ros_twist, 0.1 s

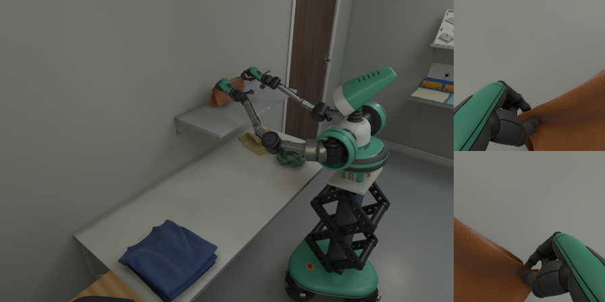R 823 -127 472, 88 8 -47, 47 5 88, 0, tips 16 43 122, 15 60 126, 7 45 62, -10 43 56, -22 42 51. L 822 119 476, 88 -10 -46, -46 5 -89, 0, tips 18 -43 122, 17 -61 126, 7 -45 63, -10 -43 56, -22 -42 51. Base. Camera -398 1482 1170, 55 -65 -53, -77 -64 -2

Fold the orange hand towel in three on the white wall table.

right_twist: {linear: {x: -0.104, y: -0.006, z: -0.019}, angular: {x: 0.08, y: -0.13, z: -0.02}}
right_gripper: {position: 0.000}
right_thumb: {thumb_x: 0.000, thumb_y: 0.000, thumb_z: 0.000}
right_index: {index_x: 0.000, index_y: 0.000, index_z: 0.000}
right_middle: {middle_x: 0.000, middle_y: 0.000, middle_z: 0.000}
right_ring: {ring_x: 0.000, ring_y: 0.000, ring_z: 0.000}
right_little: {little_x: 0.000, little_y: 0.000, little_z: 0.000}
left_twist: {linear: {x: -0.099, y: 0.000, z: -0.019}, angular: {x: 0.00, y: -0.04, z: 0.01}}
left_gripper: {position: 0.000}
left_thumb: {thumb_x: 0.000, thumb_y: 0.000, thumb_z: 0.000}
left_index: {index_x: 0.000, index_y: 0.000, index_z: 0.000}
left_middle: {middle_x: 0.000, middle_y: 0.000, middle_z: 0.000}
left_ring: {ring_x: 0.000, ring_y: 0.000, ring_z: 0.000}
left_little: {little_x: 0.000, little_y: 0.000, little_z: 0.000}
cmd_vel: {linear: {x: 0.000, y: 0.000}, angular: {z: 0.00}}
